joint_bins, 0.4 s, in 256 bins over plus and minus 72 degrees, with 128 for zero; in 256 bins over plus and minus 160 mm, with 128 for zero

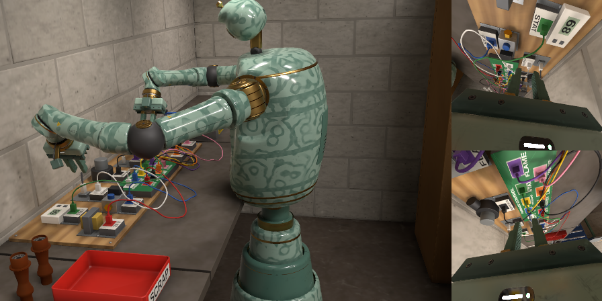R joints 84 43 -77 101 125 -79 -12, 484 -87 177, 1 57 -82, -100 2 1, 23. L joints 79 53 -66 72 142 -104 -41, 548 307 170, 2 -56 -83, 100 0 2, 23. Torso joints 363. Base. Camera -169 1531 641, 20 -93 -31, -98 -20 -4

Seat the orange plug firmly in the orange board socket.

136 140 129 139 139 122 131 53 124 127 126 167 111 150 154 53 128 128 128 128
